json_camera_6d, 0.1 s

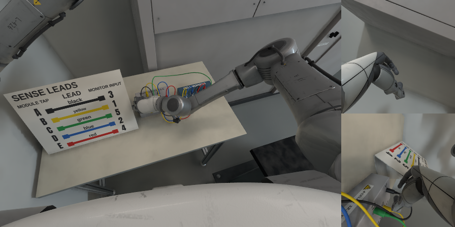R -136 -61 730, -32 -40 86, -93 32 -20, 14, tips 16 29 122, 18 72 124, 7 47 80, -11 44 71. L -323 -386 411, -55 -2 83, -8 100 -4, 13, tips 16 -30 122, 18 -71 124, 6 -47 80, -11 -44 71. Base. Head -7 58. Camera 696, 0 -53 -85
{"right": {"position": [-0.136, -0.061, 0.730], "rotation": [0.195, 0.861, 0.470, -0.926, 0.320, -0.201], "gripper": 0.014, "thumb": [0.016, 0.029, 0.122], "index": [0.018, 0.072, 0.124], "middle": [0.007, 0.047, 0.080], "ring": [-0.011, 0.044, 0.071]}, "left": {"position": [-0.323, -0.386, 0.411], "rotation": [0.828, 0.089, 0.554, -0.083, 0.996, -0.035], "gripper": 0.013, "thumb": [0.016, -0.030, 0.122], "index": [0.018, -0.071, 0.124], "middle": [0.006, -0.047, 0.080], "ring": [-0.011, -0.044, 0.071]}, "base": [0.000, 0.000, 0.000], "head": [-0.117, 1.012]}

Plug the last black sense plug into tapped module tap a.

{"right": {"position": [-0.129, -0.055, 0.710], "rotation": [0.196, 0.860, 0.471, -0.925, 0.321, -0.201], "gripper": 0.013, "thumb": [0.016, 0.029, 0.122], "index": [0.017, 0.072, 0.123], "middle": [0.007, 0.047, 0.081], "ring": [-0.011, 0.044, 0.071]}, "left": {"position": [-0.323, -0.386, 0.411], "rotation": [0.827, 0.089, 0.554, -0.083, 0.996, -0.036], "gripper": 0.013, "thumb": [0.016, -0.029, 0.122], "index": [0.018, -0.071, 0.124], "middle": [0.007, -0.047, 0.080], "ring": [-0.011, -0.044, 0.071]}, "base": [0.000, 0.000, 0.000], "head": [-0.116, 1.012]}
